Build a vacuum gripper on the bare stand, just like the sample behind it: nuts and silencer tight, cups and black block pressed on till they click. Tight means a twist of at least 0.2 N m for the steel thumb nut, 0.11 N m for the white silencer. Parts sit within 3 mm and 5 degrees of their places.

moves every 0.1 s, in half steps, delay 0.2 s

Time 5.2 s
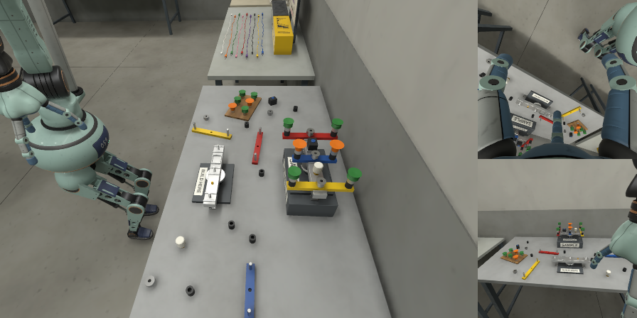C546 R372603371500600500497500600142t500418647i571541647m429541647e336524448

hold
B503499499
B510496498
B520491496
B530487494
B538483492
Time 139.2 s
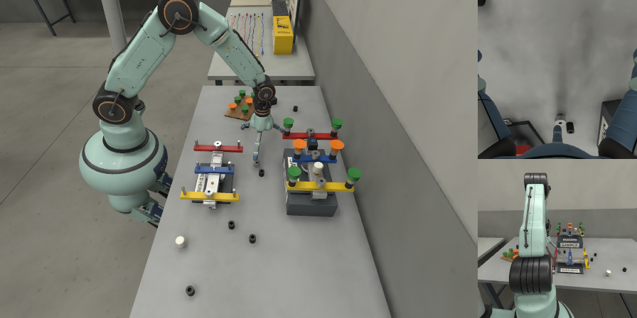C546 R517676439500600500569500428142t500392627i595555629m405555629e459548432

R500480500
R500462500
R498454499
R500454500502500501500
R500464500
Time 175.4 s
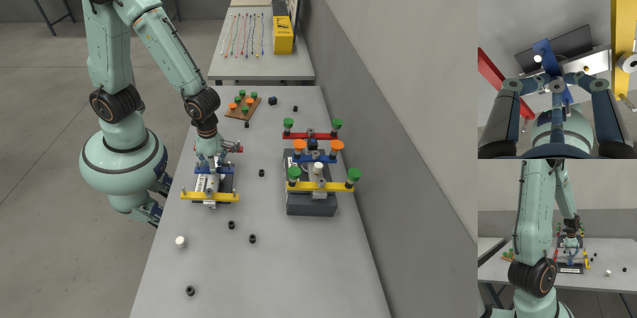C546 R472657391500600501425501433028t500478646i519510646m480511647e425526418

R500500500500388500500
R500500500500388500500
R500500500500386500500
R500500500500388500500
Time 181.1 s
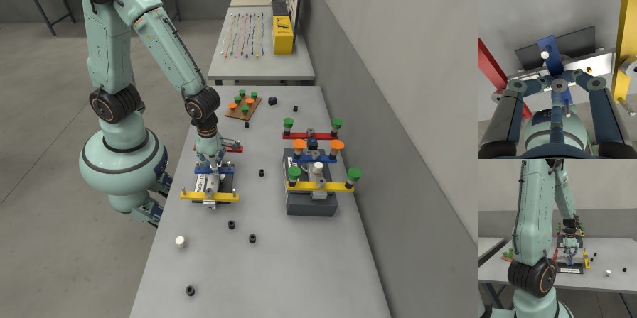C546 R472657392500600500426500433017t500485645i520505646m487505644e425526418

Rt501530480i454486464m531479472
Rt501519489i470487481m521486485
Rt500503498i494498498m504497498
Rt500498500i501501500m499501500
Rt500497500i502502500m497501500
Rt500497500i502502500m497501500
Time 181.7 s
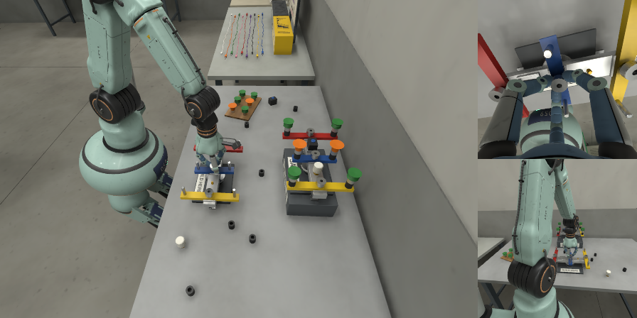C546 R472657392500600500427500431019t500484646i521505647m487505645e425526418

R500500500
hold
hold
Rt500499501i498502500m498502501
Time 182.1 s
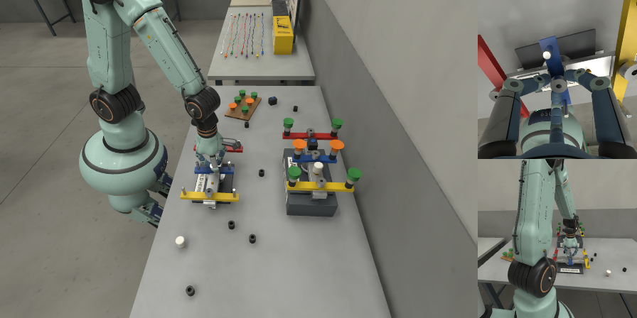C546 R472657392500600500427500432026t500480646i524508647m483507645e425526418

Rt500498501i497503500m497503501
Rm497504501
Rt500498500i498502500
R500498500
hold
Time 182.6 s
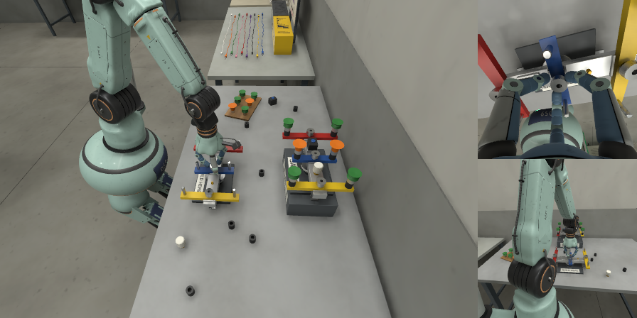C546 R472657392500600500427500432030t500478647i521511647m480511646e425526418

R500490500
R500466500
R495444488500488500500t500498500i502501499m498502500
R483434460500460500500
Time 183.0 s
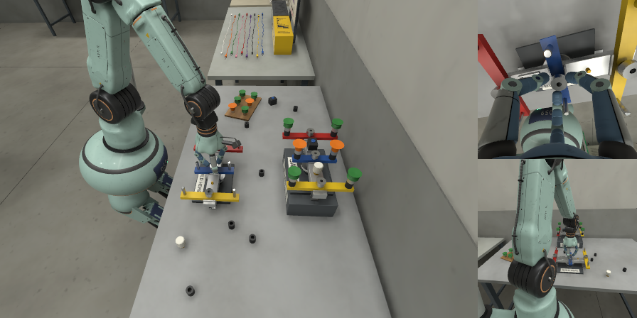C546 R472654392500600500427500432031t500477647i521511647m480511646e422525420

R477440434500434500500t500498500
R473464420499420502500i501501500
R471488413499412502500
R471504413499412502500
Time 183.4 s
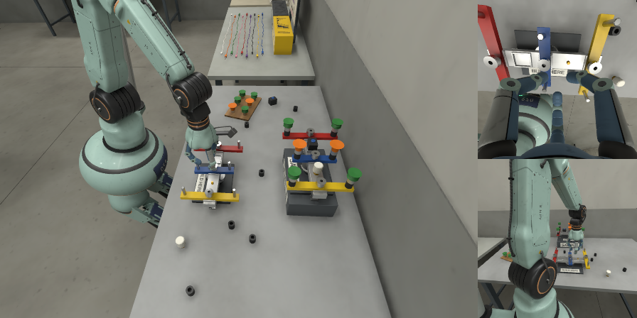C546 R467642379501600501463501407035t500474647i522512646m478513646e415523421

R469512412499412502500
R469518412497410500500
R469526412497410500500
R469532412497412500500
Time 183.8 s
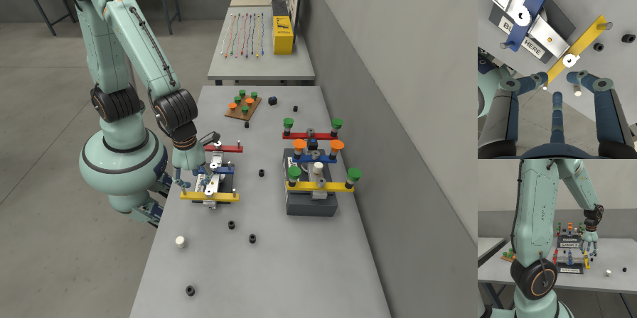C546 R460643360500600501530501405035t500474647i522513646m478513646e420525413

R469538412497412500500
R469544415496414502500
R473552423497420503500
R478558435499434502500
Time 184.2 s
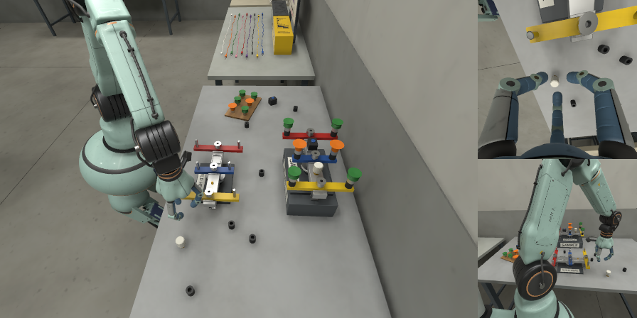C546 R453651341500600501583500444035t500474647i522513646m478513646e424530399

R486558454497454500500
R492548478497476500500
R497532495
R500516500
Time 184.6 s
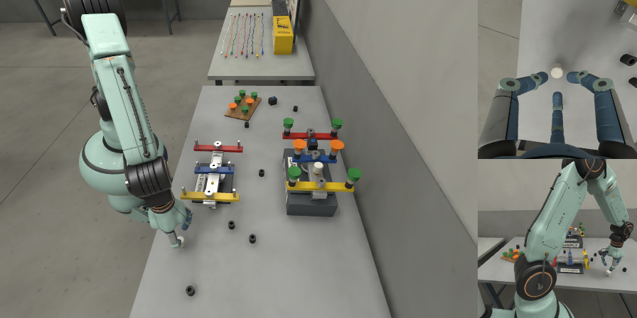C546 R450663331500600501597501477035t500474647i522513646m478513646e428537387

hold
hold
hold
hold
hold
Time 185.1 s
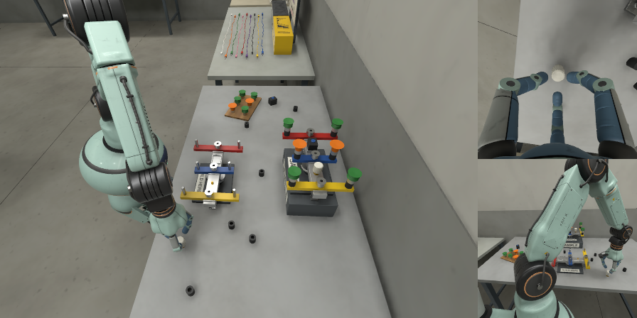C546 R450665331500600500597500477035t500474647i522513646m478513646e428538386

hold
R500518503
R501538506
R502538504t500504499i496498499m504497499
R502528501t500502500i498499500m502499500
R500516500t500503499i497498499m503498499
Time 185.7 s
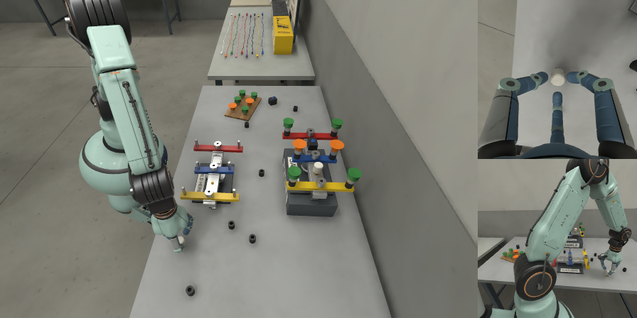C546 R450670332499600500597501477035t500474647i522513646m478513646e430540383

Rt500499501i501501501m499501501
Rt500503499i497498499m503498499
Rt500503501i498499501m502498501
Rt500504500i497498500m503498500
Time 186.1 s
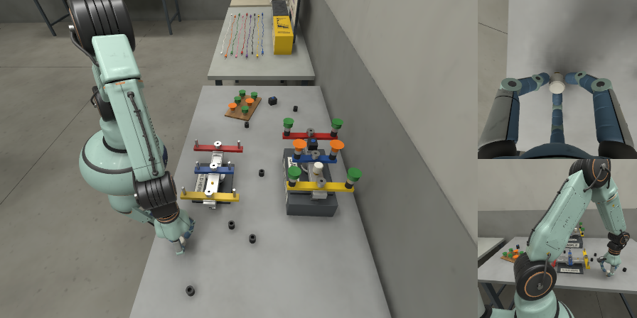C546 R450673332500600500597500477030t500477646i520512646m480512646e431541382

Rt500504501i497498501m503498501
R500500500501498498500t500505500i496498500m504498500
Rt500499500i496498500m500501500
R500500500500500500500t500503498i496498498m504498498
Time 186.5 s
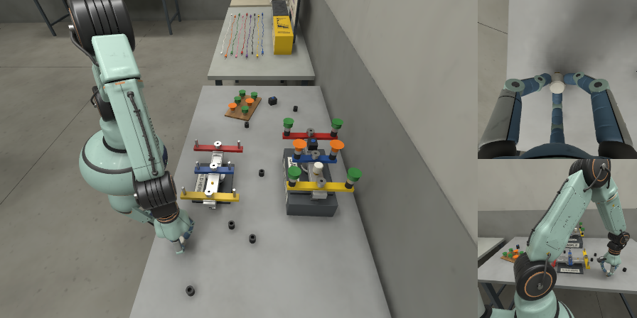C546 R450673332500600500597500477024t500480647i517510646m482510647e431541382

Rt500507497i493496496m508495496
Rm509495496
hold
hold
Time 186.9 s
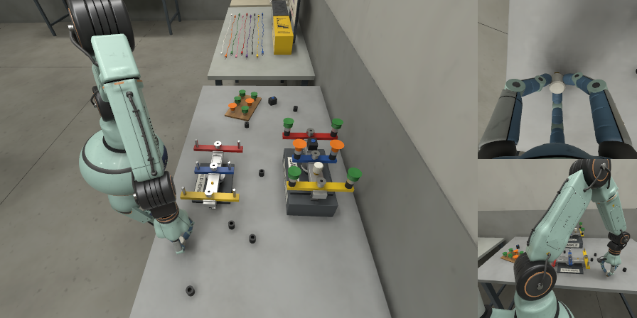C546 R450673332500600500597500477022t500481647i516509647m483510647e431541382

R504472508500490500500
R509442520500476500500
R518424544500450500500
R529420563500426500500t500506497i492495496m508494496
